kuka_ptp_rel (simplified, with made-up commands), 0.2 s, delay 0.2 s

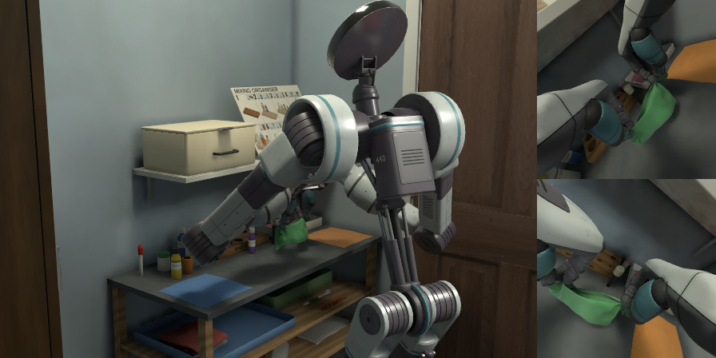R joints 39 28 -21 119 28 -86 16, 664 -159 135, 4 1 -100, 96 29 4, 0, tips 21 51 151, 29 69 154, 6 67 153. L joints 58 26 -61 122 8 -95 55, 613 -29 129, 14 8 -99, -98 15 -13, 0, tips 20 -44 153, 29 -60 154, 6 -57 152. Torso joints 511. Base. Camera -1296 1068 718, 86 -47 -19, -48 -88 0

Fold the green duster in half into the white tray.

R: PTP_REL {A1 -0.13, A2 0.46, A3 2.16, A4 -2.33, A5 -0.66, A6 2.17, A7 0.85}
L: PTP_REL {A1 1.54, A2 -3.08, A3 -1.12, A4 -4.18, A5 -1.00, A6 2.09, A7 -1.94}
